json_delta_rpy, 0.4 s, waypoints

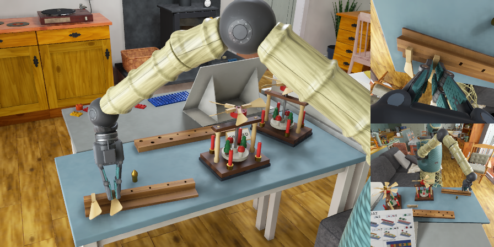R 802 31 59, -30 21 -93, -57 -82 0, 10. Base. Camera 126 570 705, 55 -71 -45, -79 -62 1

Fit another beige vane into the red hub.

{"arm": {"position": {"x": -4.2, "y": -12.4, "z": 118.9}, "rotation": {"roll": -0.2, "pitch": 0.1, "yaw": 4.3}, "grip": 0.00}}
